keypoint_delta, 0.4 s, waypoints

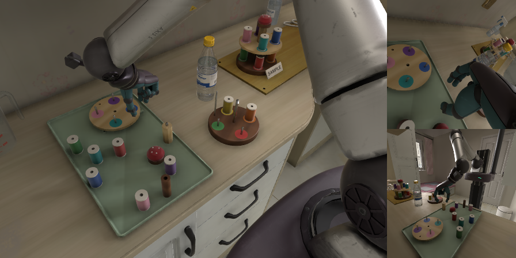R -138 490 560, 1 100 0, 30 0 96, 43, tips 15 18 124, 23 76 126, 7 75 126, -10 40 66, -22 40 59. Base. Camera 613, 1 72 69, 100 -2 0

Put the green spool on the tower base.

R334528439498501496501501505t499500500i500500500m500500500r500500500l500500500 B500500500
